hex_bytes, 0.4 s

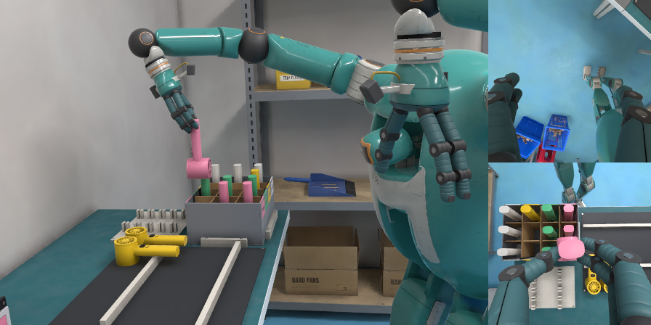R -141 191 1279, 47 88 -10, -14 -3 -99, 21, tips 0 -19 144, 12 21 147, -12 17 146. L 217 181 655, 0 100 0, -34 0 94, 126, tips 0 75 145, 12 -74 147, -12 -74 147. Base. Camera 497, -1 23 97, 100 5 0

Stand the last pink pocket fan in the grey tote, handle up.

73C7E59577EF811843F3A80076086D80088184780087A847800800800800800800000800800800800800800800800800800800800
